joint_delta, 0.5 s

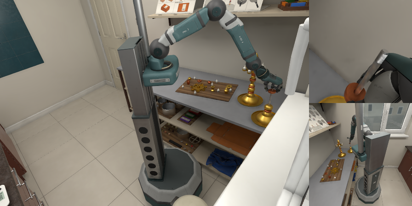R joints 1 56 95 -12 29, 701 24 228, 12 29 -95, 92 -39 0, 22, tips 16 21 124, 15 71 125, 7 45 63. Torso joints 810. Base. Camera 244 -1036 865, -21 82 -53, 98 15 -15

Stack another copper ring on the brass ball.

R500620432446500485t500509499i501491498m500500500 B500500500
